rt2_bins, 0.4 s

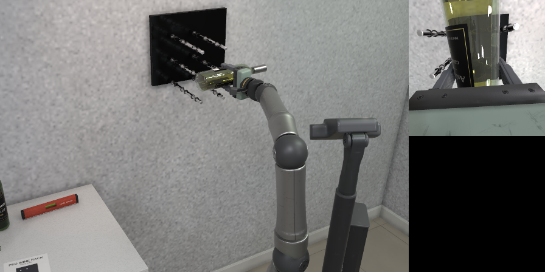R 346 -491 557, 77 -64 1, 1 3 100, 74. Base. Camera 111 1227 1179, 16 -88 -45, -98 -19 2

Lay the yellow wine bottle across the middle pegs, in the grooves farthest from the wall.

0 127 125 132 134 126 124 128 128 128 128
